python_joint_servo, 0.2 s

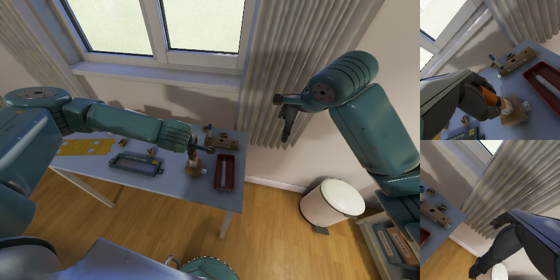R joints 73 19 -45 105 33 -109 50, 565 -108 247, 0 0 -100, 100 0 0, 96, tips 15 -12 123, 21 106 124, 4 106 125. L joints 95 46 -101 129 42 -90 105, 468 183 120, 0 0 -100, -96 -30 0, 24, tips 15 -25 124, 24 -65 125, 6 -64 126. Torso joints 253. Base. Camera 167 23 547, 66 20 -73, 29 -96 0
right.servo_j([1.276, 0.333, -0.779, 1.827, 0.579, -1.896, 0.872])
right.gripper.move(0.096)
right.move_thumb(0.015, -0.012, 0.123)
right.move_index(0.021, 0.106, 0.124)
right.move_middle(0.004, 0.106, 0.125)
left.servo_j([1.652, 0.799, -1.756, 2.258, 0.731, -1.576, 1.829])
left.gripper.move(0.024)
left.move_thumb(0.015, -0.025, 0.124)
left.move_index(0.024, -0.065, 0.125)
left.move_middle(0.006, -0.064, 0.126)
torso.move(0.253)
base.move(0.000, 0.000, 0.000)

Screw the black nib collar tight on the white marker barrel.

right.servo_j([1.274, 0.333, -0.780, 1.826, 0.578, -1.894, 0.871])
left.servo_j([1.690, 0.941, -1.810, 2.277, 0.708, -1.235, 1.439])
left.gripper.move(0.007)
left.move_thumb(0.017, -0.043, 0.120)
left.move_index(0.023, -0.059, 0.124)
left.move_middle(0.006, -0.059, 0.123)
